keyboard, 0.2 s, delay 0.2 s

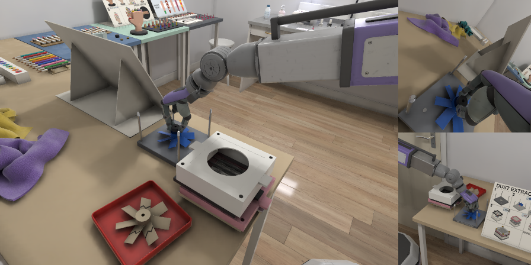R -51 394 576, 1 100 -1, -87 1 48, 16, tips 14 30 122, 23 61 123, 5 61 123, -8 29 64, -17 31 56. Base. Camera 1216, 3 58 81, 100 -5 0

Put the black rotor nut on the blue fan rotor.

> a1 r1 w1 e23 x15
